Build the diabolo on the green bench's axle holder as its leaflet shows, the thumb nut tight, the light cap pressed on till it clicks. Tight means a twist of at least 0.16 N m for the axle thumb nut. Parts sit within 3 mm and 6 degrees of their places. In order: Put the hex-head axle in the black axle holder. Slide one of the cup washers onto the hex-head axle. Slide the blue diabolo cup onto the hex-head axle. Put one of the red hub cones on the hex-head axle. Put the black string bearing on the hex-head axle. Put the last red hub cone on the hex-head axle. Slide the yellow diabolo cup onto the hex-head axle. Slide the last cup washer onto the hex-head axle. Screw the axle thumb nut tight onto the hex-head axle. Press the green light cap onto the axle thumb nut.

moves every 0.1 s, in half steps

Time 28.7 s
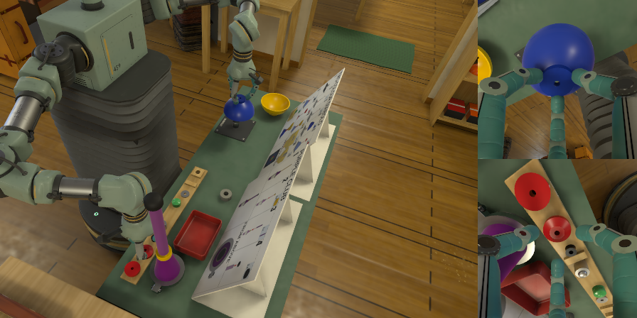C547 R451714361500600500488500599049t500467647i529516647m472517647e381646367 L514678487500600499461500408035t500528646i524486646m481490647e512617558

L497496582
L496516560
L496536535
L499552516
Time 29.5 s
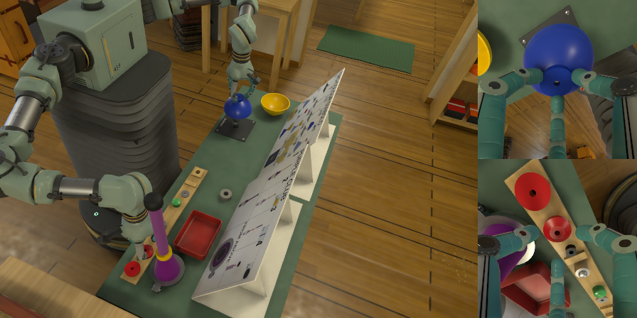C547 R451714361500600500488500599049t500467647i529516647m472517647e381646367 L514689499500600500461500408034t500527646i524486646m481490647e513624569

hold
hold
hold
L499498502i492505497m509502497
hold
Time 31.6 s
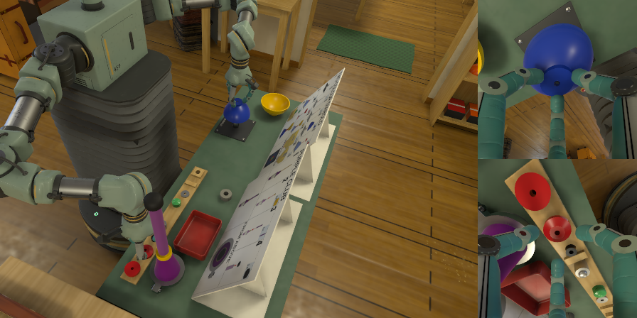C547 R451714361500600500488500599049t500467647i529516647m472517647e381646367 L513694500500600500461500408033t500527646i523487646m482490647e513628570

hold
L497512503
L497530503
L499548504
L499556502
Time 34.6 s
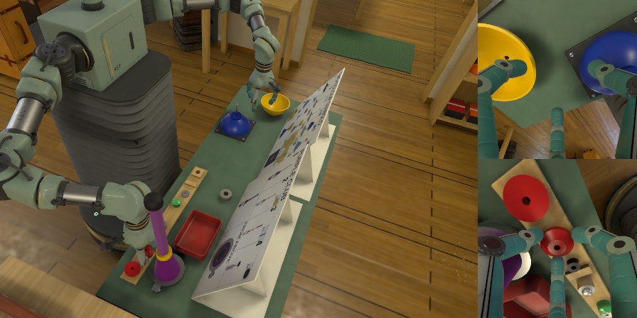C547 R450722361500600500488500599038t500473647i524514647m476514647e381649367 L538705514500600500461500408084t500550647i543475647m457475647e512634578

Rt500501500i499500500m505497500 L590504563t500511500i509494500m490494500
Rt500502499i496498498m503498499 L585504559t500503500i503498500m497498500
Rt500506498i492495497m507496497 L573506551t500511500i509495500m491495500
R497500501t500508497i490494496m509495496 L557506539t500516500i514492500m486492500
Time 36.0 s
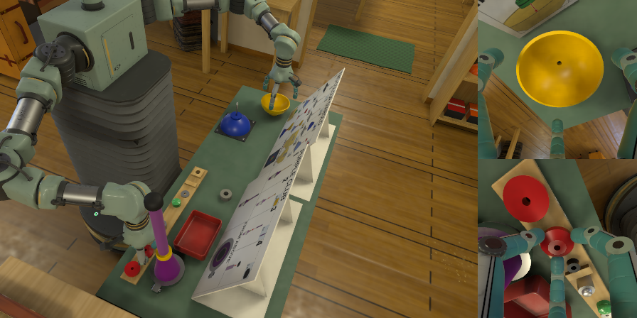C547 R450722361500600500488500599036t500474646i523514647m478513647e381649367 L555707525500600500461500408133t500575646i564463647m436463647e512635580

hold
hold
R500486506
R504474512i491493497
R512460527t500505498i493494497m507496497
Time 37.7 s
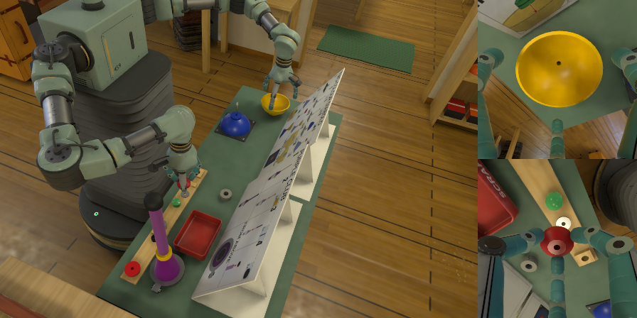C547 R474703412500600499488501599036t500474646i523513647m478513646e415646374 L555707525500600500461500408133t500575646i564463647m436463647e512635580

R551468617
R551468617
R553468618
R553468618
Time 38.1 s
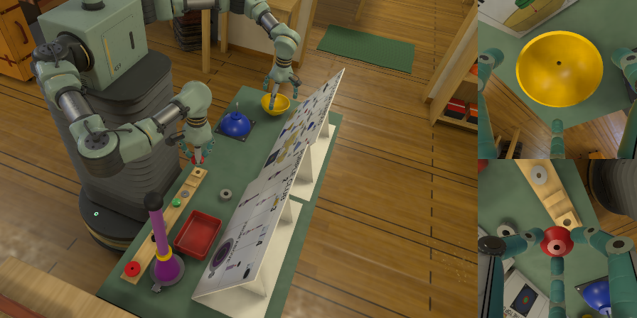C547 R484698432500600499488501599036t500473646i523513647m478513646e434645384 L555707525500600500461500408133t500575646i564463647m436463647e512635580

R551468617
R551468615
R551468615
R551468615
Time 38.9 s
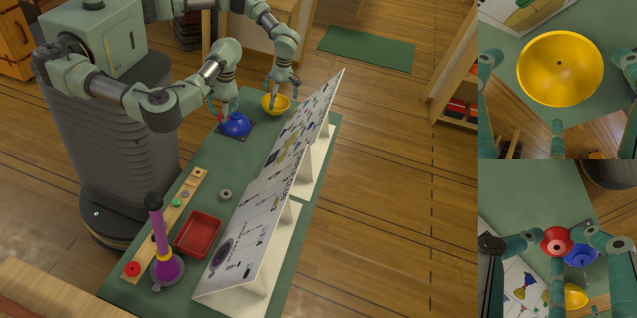C547 R502688473499600499488501599036t500473646i523513647m478513646e462638416 L555707525500600500461500408133t500575646i564463647m436463647e512635580

R550468612
R546470605
R541472597
R531478576t500507498
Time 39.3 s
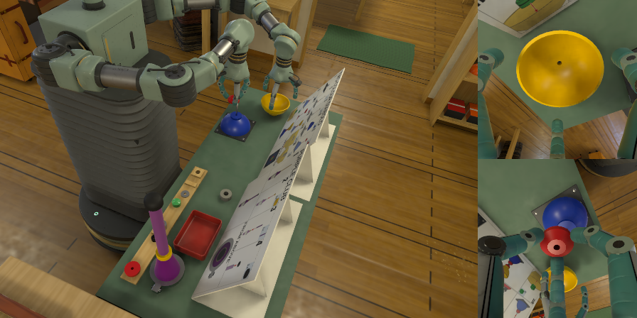C547 R511683492499600499488500599036t500473646i523513647m478513646e470633436 L555707525500600500461500408133t500575646i564463647m436463647e512635580

R523482557
R512490532
R504494514
hold
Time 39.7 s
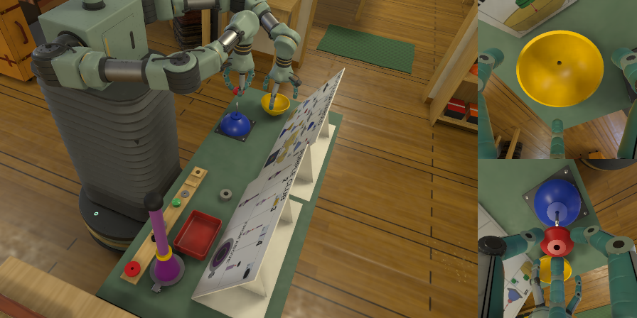C547 R514681499499600499488500599036t500474647i523513647m478513646e471631445 L555707525500600500461500408133t500575646i564463647m436463647e512634580

hold
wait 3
R495498496
hold
hold
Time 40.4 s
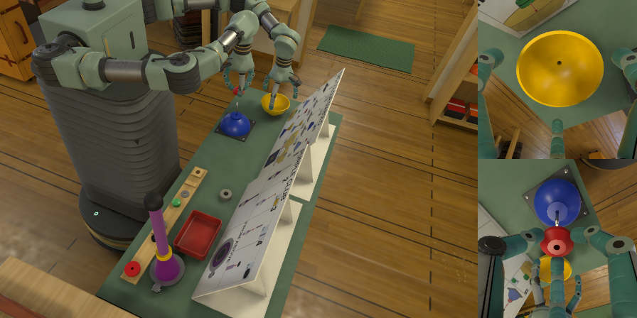C547 R514681499500600500488500599036t500474647i523513647m478513646e471631444 L555707525500600500461500408133t500575646i564463647m436463647e512634580

hold
R496496499
hold
R496498499
R496512499
R496532499
R496544499
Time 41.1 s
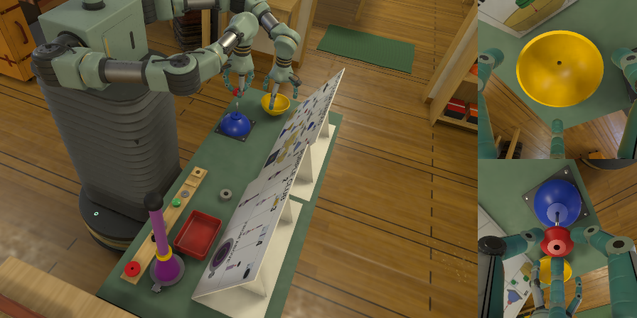C547 R514683499500600500488500599036t500474647i523513647m478513646e471633444 L555707525500600500461500408133t500575646i564463647m436463647e512634580

R496546499
R496536499
R496526499
R496516499
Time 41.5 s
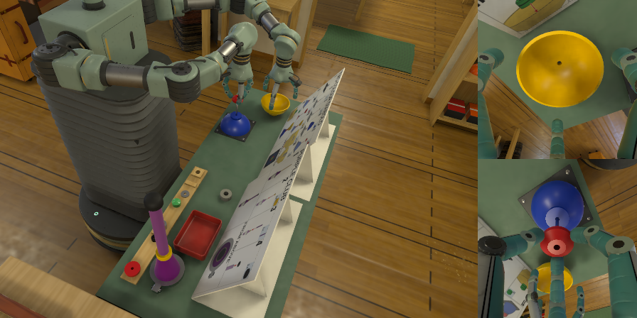C547 R514691499500600500488500599036t500474647i523513647m478513646e471638444 L555707525500600500461500408133t500575646i564463647m436463647e512635580

R496512499
R496510499
R496508499
hold
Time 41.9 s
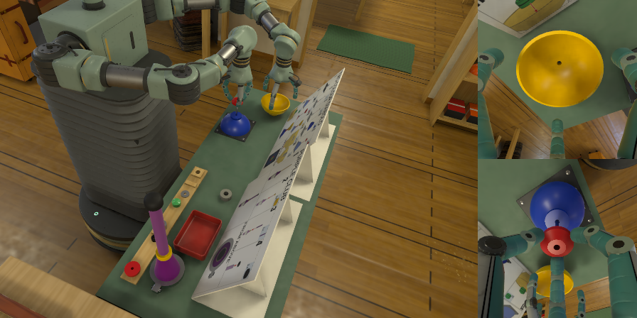C547 R514693499500600500488500599036t500474647i523513647m478513646e471640443 L555707525500600500461500408133t500575646i564463647m436463647e512634580

hold
R498498499
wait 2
R496518501
R496538499
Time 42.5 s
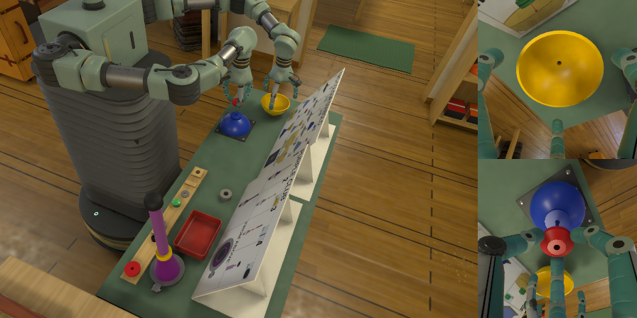C547 R514694499500600500488500599036t500474647i523513647m478513646e471640443 L555707525500600500461500408133t500575646i564463647m436463647e512634580

R496560499i491494496m505496498
R496566499e495558502
R496558499
R496542499t500506498i494496498m504498499
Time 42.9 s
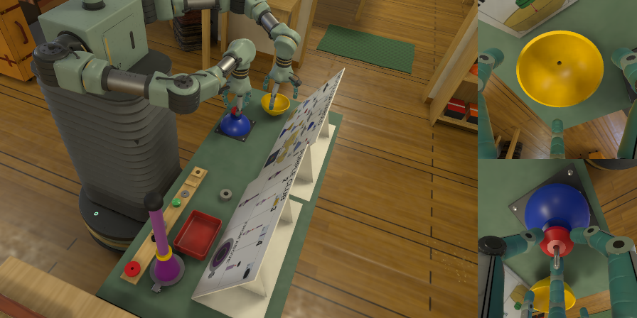C547 R514705499499600500488500599036t500474647i523513646m477512646e471649444 L555707525500600500461500408133t500575646i564463647m436463647e512634580

R498522499t500502499i498499499m502499499
Rt500499500i501500500m500501500
Rt500498500i502501500m498501500
Rt500497500i503501500m497502500
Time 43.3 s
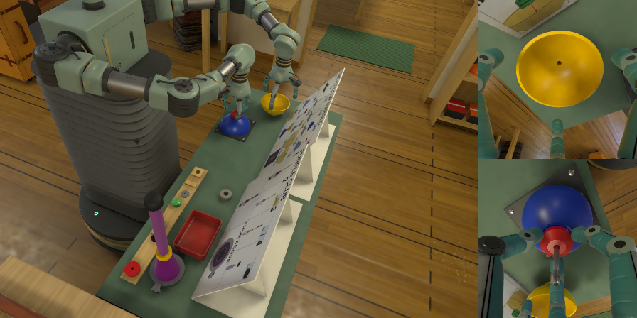C547 R514708499500600500488500599039t500472647i524514647m476513646e471651444 L555707525500600500461500408133t500575646i564463647m436463647e512634580

Rt500496500i504502500m496502500
Rt500496500
hold
Rm499501500
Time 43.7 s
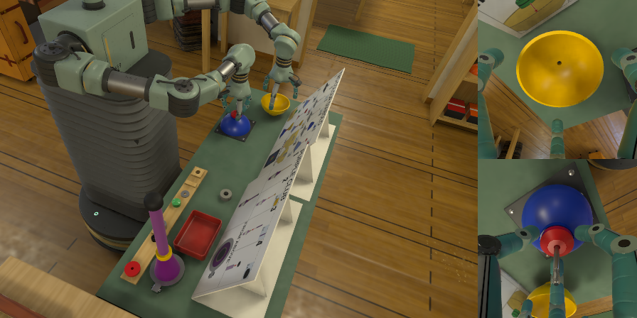C547 R514708499500600500488500599048t500467647i528516647m472516646e471651444 L555707525500600500461500408133t500575646i564463647m436463647e512634580

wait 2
R496486494
R494474485500502500500
R488468466500508500500
R480472447500514500500m499501500
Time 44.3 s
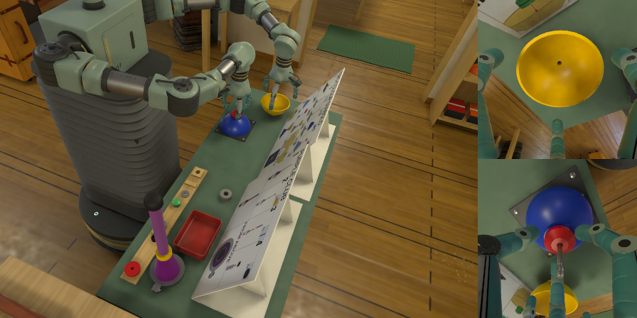C547 R514705497500600500489500599048t500467647i528516647m472516646e470649441 L555707525500600500461500408133t500575646i564463647m436463647e512634580

R468484421500520500500
R455492402500524500500
R444502387500526500500
R437506381500528500500t500499500i501501500
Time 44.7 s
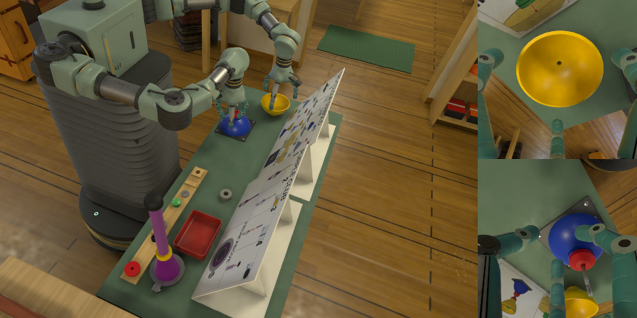C547 R507704482500600500502500600049t500467647i528516647m471517647e466650425 L555707525500600500461500408133t500575646i564463647m436463647e512634580

R435510380500528500500
R434510378500528500500
R434512378499528502500
R434512378499528502500
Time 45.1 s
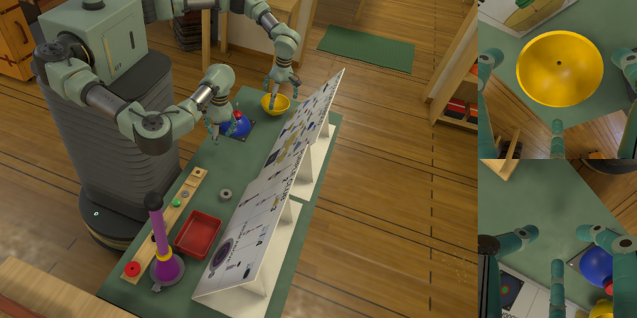C547 R496706461500600500519500598050t500467647i529517647m471517647e454653405 L555707525500600500461500408133t500575646i564463647m436463647e512634580

R434510378500530500500
R436510379500530500500
R434510378500530500500
R436510379499528502500t500499500i501500500m499500500
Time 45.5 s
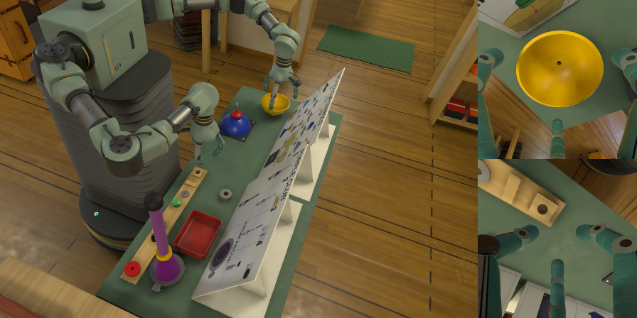C547 R486708439501600500536500593050t500467647i529517647m471517647e438655388 L555707525500600500461500408133t500575646i564463647m436463647e512634580

R434510378499528502500
R434512378499528502500
R434512378500528500500
R435512380500528500500
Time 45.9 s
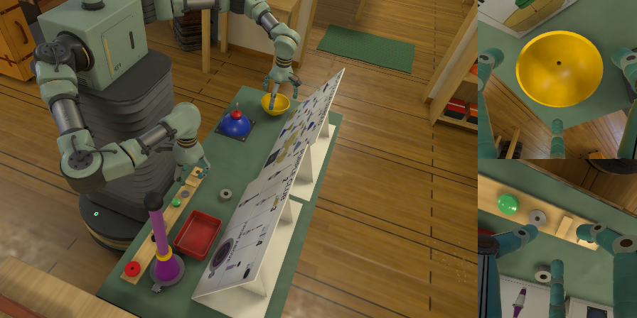C547 R475710418500600500552500586052t500466647i530517647m471517647e418655376 L555707525500600500461500408133t500575646i564463647m436463647e512634580

R436510379500530500500
R436510379500530500500
R436510379500530500500
R435510380500528500500i500501500m499501500
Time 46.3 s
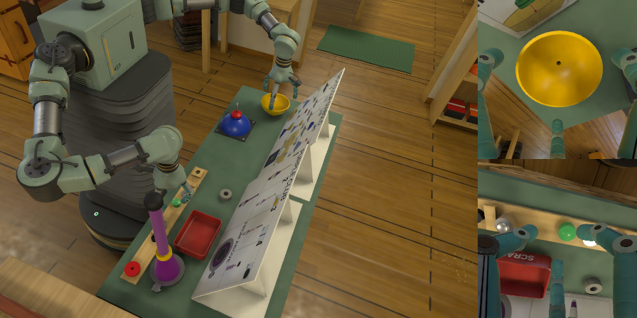C547 R464713397500600500566500575052t500466647i530517647m471517647e398655370 L555707525500600500461500408133t500575646i564463647m436463647e512635580

R438510386498528499500
R444508394498526499500
R452506412498520499500
R464504433500516500500
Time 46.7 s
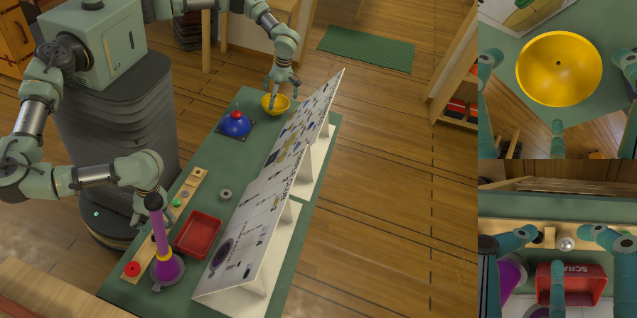C547 R454715378500600500577500564053t500466647i530517647m470517647e384653368 L555707525500600500461500408133t500575646i564463647m436463647e512635580

R476502460499510502500
hold
hold
hold
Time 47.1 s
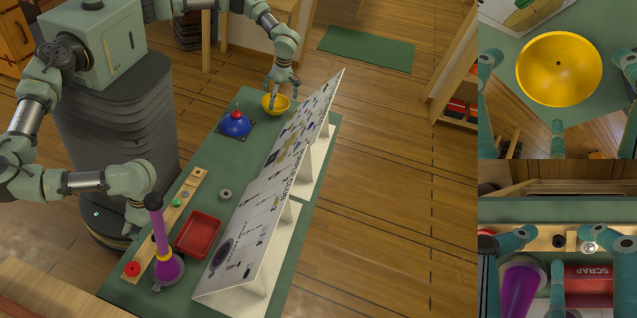C547 R451715372500600500580500560053t500466647i530517647m470518647e381652367 L555707525500600500461500408133t500575646i564463647m436463647e512635580

hold
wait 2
R502498505
hold
hold
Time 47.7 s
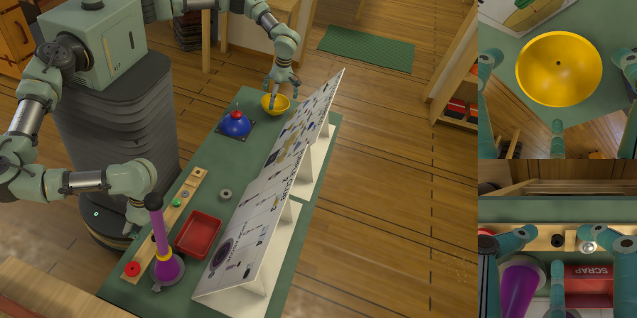C547 R452715373500600500580500560053t500466647i530517647m470518647e381652368 L555707525500600500461500408133t500575646i564463647m436463647e512635580

R499496504
hold
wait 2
R498512499
R499528497
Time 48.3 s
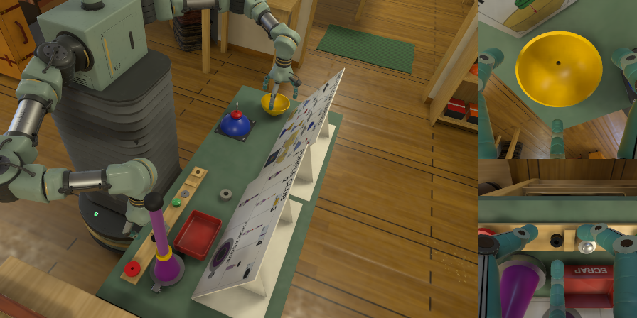C547 R451716373500600500580500560053t500466647i530517647m470518647e381652368 L555707525500600500461500408133t500575646i564463647m436463647e512635580

R501534498
R500528500
R499516502
R497506503t500505500i496497500m504498500
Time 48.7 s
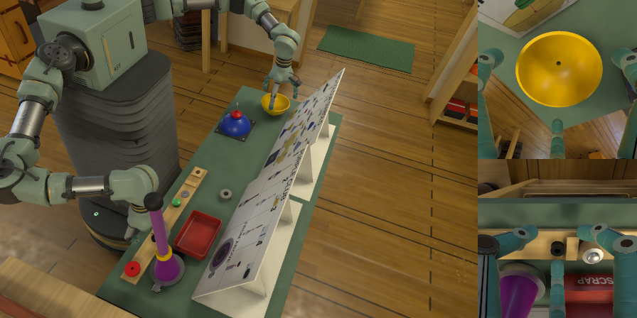C547 R452721373499600500580500560053t500466647i530518647m470518647e382654368 L555707525500600500461500408133t500575646i564463647m436463647e512635580

R492500504
R487498506t500505500i496497500m507496500
R485498507t500505500i495497500m504497500
R485498507t500505500i495497500m504497500
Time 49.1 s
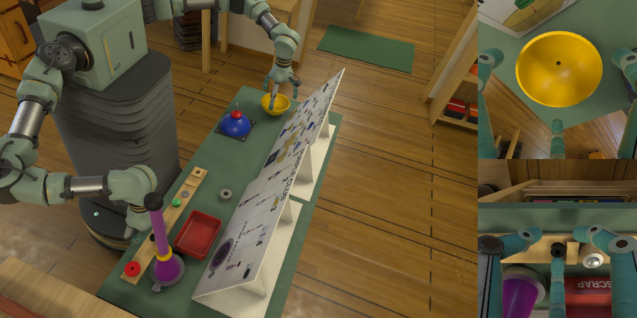C547 R450722373500600500580500560041t500472647i525514647m475514647e380654368 L555707525500600500461500408133t500575646i564463647m436463647e512635580

R489496507t500505500i495497500m504497500
Rt500503499i496498499m505498499
R497496503t500501500i498499500m503499500
hold
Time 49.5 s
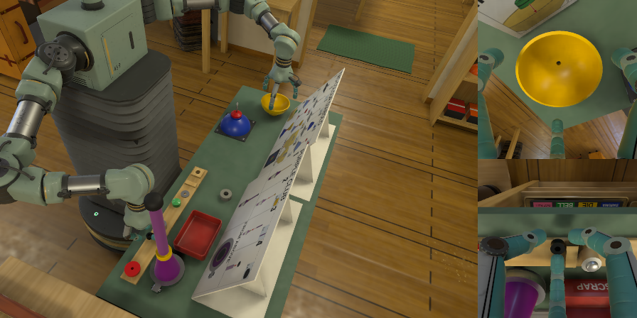C547 R449721374500600500580500560031t500476646i520512646m480512646e379654368 L555707525500600500461500408133t500575646i564463647m436463647e512635580

hold
hold
R504502499t500502499i497498499m503498499
R511504498t500505498i494496497m506496497
R511504498t500505500i496498500m504497500
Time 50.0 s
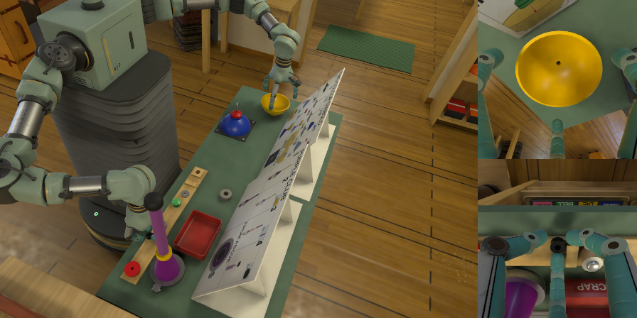C547 R450722373500600500580500560023t500479645i517509645m483510645e380655368 L555707525500600500461500408133t500575646i564463647m436463647e512635580

Ri497499501
Rt500502501i498499501m501499501
Rt500504501i497498501m503499501
Rt500505500i496498500m504498500
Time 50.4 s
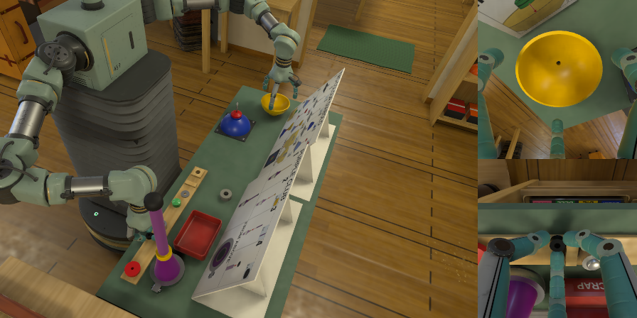C547 R451722373499600500580500560018t500482647i514508647m485508647e381655368 L555707525500600500461500408133t500575646i564463647m436463647e512635580

Rt500503500i496498500m504498500
Rt500500499i495497500m505498500
Rt500505498i496498498m503498498
Rt500509496i493496496m507496496
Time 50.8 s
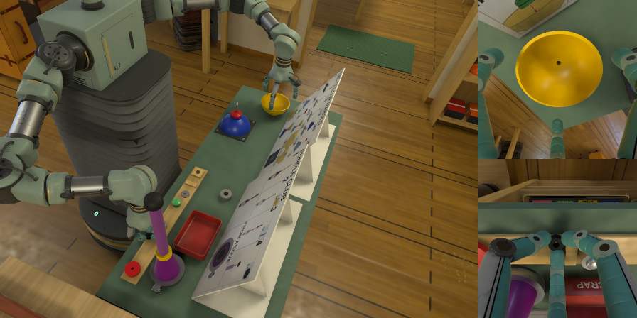C547 R451722373500600500580500560014t500483647i513507647m487507647e381655368 L555707525500600500461500408133t500575646i564463647m436463647e512635580

hold
Rt500506497i493497496
Rt500505498
Rt500503499i494498497m505497497
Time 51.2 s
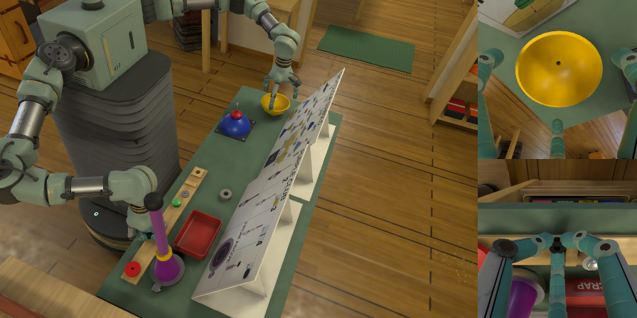C547 R451722373500600500580500560011t500486646i512506646m488507646e381655368 L555707525500600500461500408133t500575646i564463647m436463647e512635580

Rt500502499i495499498m504498498
Rt500502499i495500498
Rm504497498
hold
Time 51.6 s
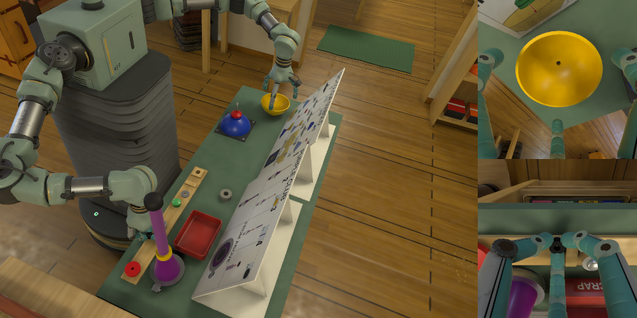C547 R451722373500600500580500560012t500486646i512506646m488507646e381655368 L555707525500600500461500408133t500575646i564463647m436463647e512635580

hold
R501486504
R503474510500498500500
R510462520500492500500
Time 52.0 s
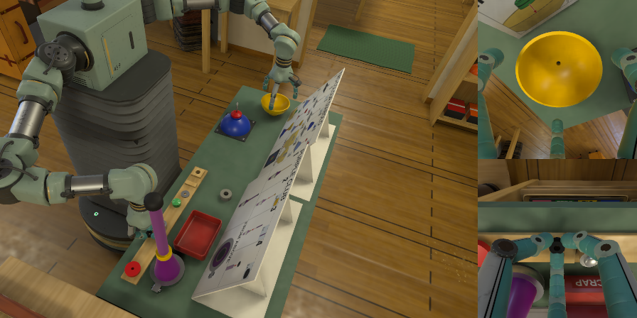C547 R451720374500600500579500561012t500486646i511507646m487507646e381654368 L555707525500600500461500408133t500575646i564463647m436463647e512635580

R515456535500488500500
R526452553500484500500
R535452571500480500500m506498497
R545456592500474500500
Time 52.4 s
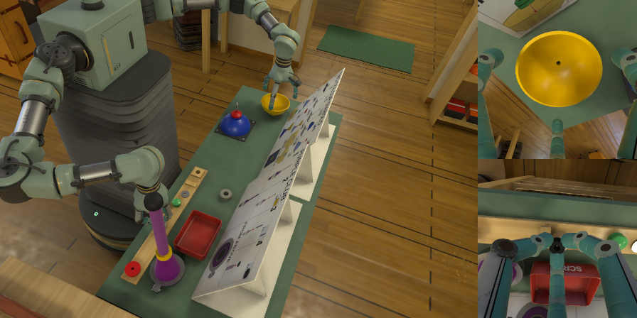C547 R456713383500600500573500569012t500486646i511507646m487507646e386653368 L555707525500600500461500408133t500575646i564463647m436463647e512635580

R551462604500470500500
R554468614500468500500
R557470617500468500500
R556470619500468500500
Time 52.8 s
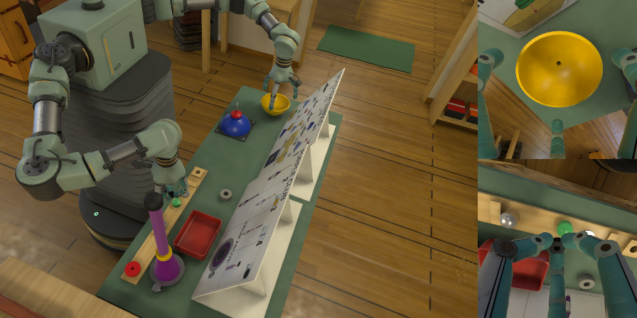C547 R466707403500600500558500581012t500486646i511507646m488507646e401653370 L555707525500600500461500408133t500575646i564463647m436463647e512635580

R556470619500468500500
R556470619501468498500
R558470620501468498500
R558470620502468501500
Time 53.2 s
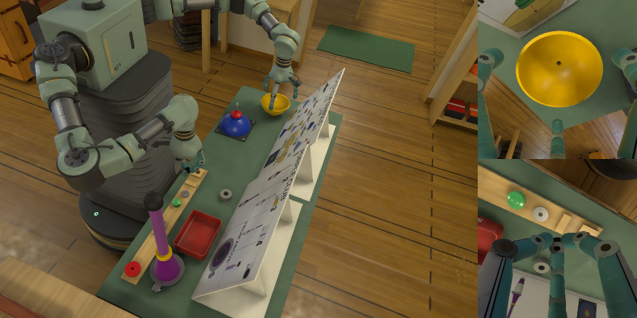C547 R476702423500600500542500591012t500486646i511507646m488507646e421652377 L555707525500600500461500408133t500575646i564463647m436463647e512634580

R558470620502468501500
R556470619500468500500
R556472619501468498500
R557470617501468498500
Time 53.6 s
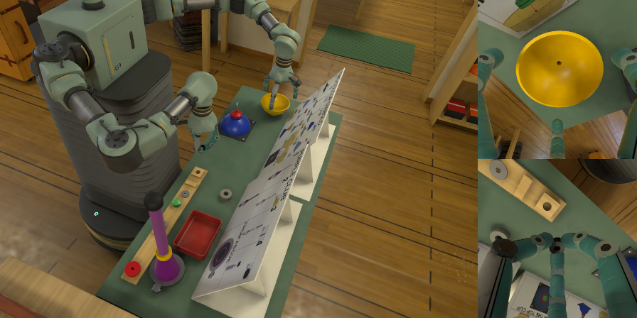C547 R487698444500600500523500597012t500486646i511507646m488507646e440649389 L555707525500600500461500408133t500575646i564463647m436463647e512634580

R557472617501468498500
R557470617500468500500
R554472618500466500500
R557470617501468498500
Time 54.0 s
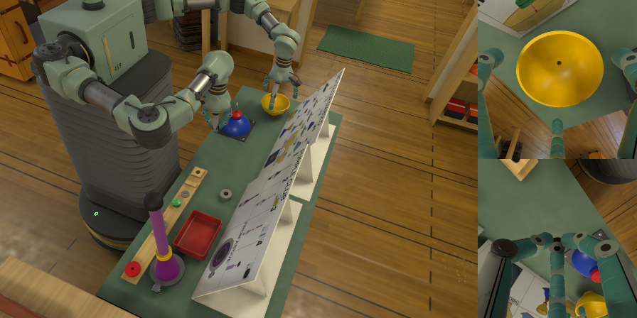C547 R497693464499600500504500600012t500486646i511507646m488507646e455645405 L555707525500600500461500408133t500575646i564463647m436463647e512634580

R555470616501468498500
R555470616501468498500
R556470614501468498500
R551472609501470498500
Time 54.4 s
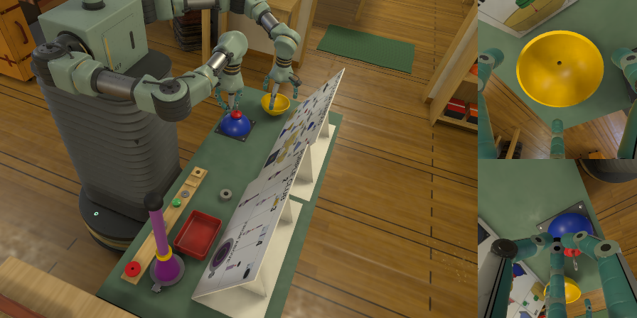C547 R507689485500600500484500599012t500486646i511507646m488507646e466639425 L555707525500600500461500408133t500575646i564463647m436463647e512634580

R548474599501472498500
R536480580500478500500
R527484558501484498500t500502500i495499498m507498497
R514490532503490499500
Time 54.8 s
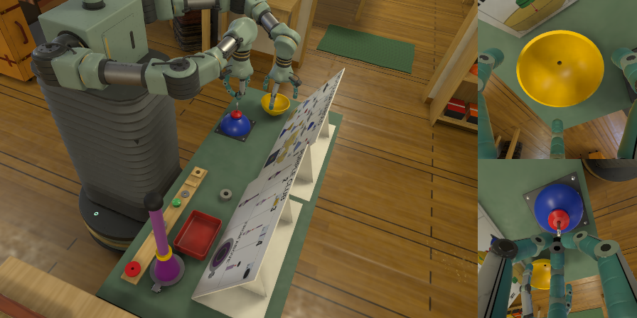C547 R514686498500600499472500596012t500486646i511507646m488507646e471634442 L555707525500600500461500408133t500575646i564463647m436463647e512634580

R506492515
hold
hold
hold
R496498499498500499500
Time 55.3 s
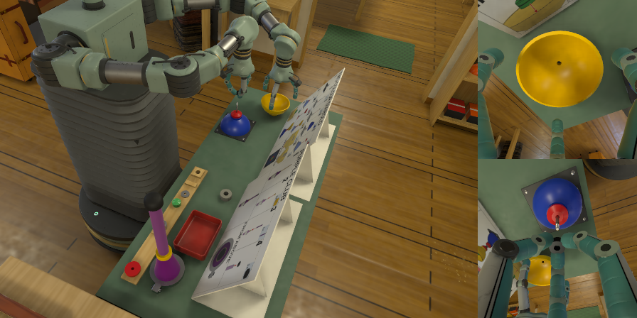C547 R515685499500600501471499596012t500486647i511507646m488508646e471633444 L555707525500600500461500408133t500575646i564463647m436463647e512634580

hold
R494508498
R493526496
R493538496
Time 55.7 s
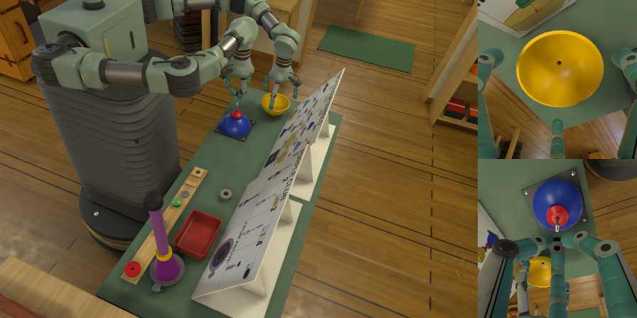C547 R514687499500600500470500596012t500486647i511507646m488508646e471634444 L555707525500600500461500408133t500575646i564463647m436463647e512634580

R493536496
R494528498
R496518499
R496514499
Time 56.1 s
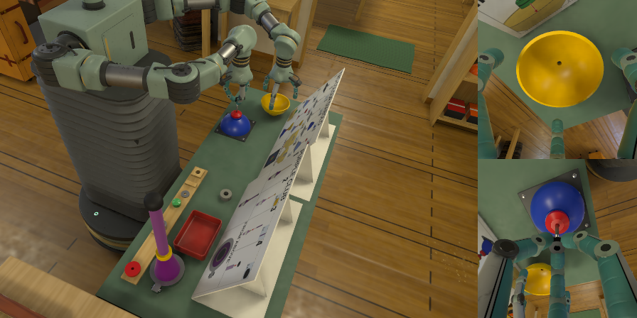C547 R514693499500600500471500596012t500486647i511507646m488508646e471638443 L555707525500600500461500408133t500575646i564463647m436463647e512634580

R496512499
R496508499
hold
hold
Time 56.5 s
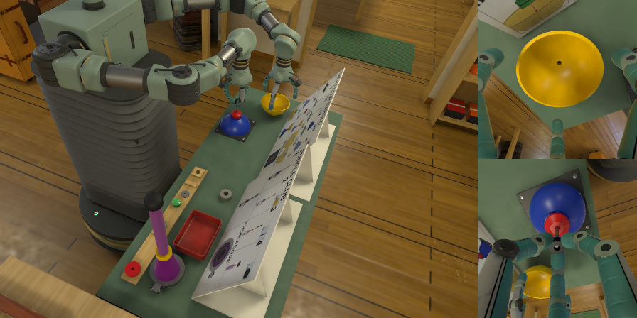C547 R514695499500600500471500596012t500486647i511507646m488508646e471640443 L555707525500600500461500408133t500575646i564463647m436463647e512634580

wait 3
R497498497
R495498496
hold
hold
